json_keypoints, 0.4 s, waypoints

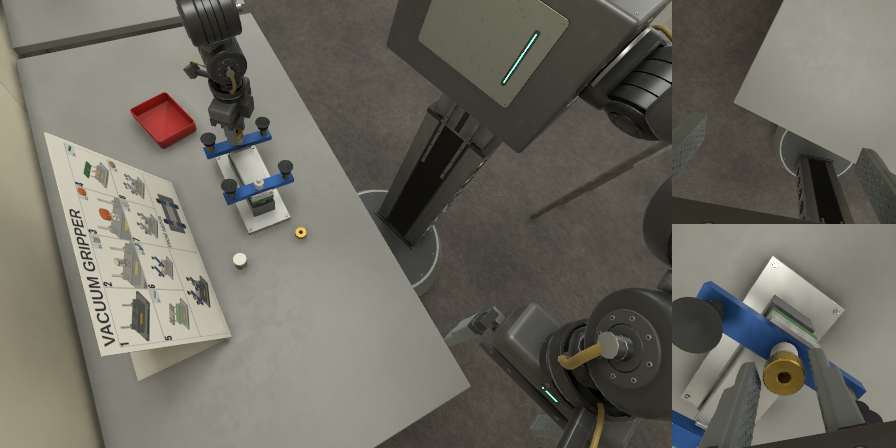R 441 -302 150, 0 0 -100, -84 -54 0, 37. L 533 342 434, 0 0 -100, 0 -100 0, 110. Base. Camera 714 206 840, -38 -25 -89, -73 67 12
{"right": {"points": [440.7, -302.4, 270.3, 464.5, -286.7, 150.3, 416.8, -317.6, 150.3]}, "left": {"points": [532.5, 342.2, 554.1, 532.5, 277.1, 434.1, 532.5, 407.1, 434.1]}, "base": [0.0, 0.0, 0.000]}

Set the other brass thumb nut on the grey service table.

{"right": {"points": [440.5, -301.6, 270.0, 450.4, -285.4, 150.0, 430.3, -317.4, 150.0]}, "left": {"points": [532.5, 342.2, 554.1, 532.6, 277.1, 434.1, 532.6, 407.1, 434.0]}}
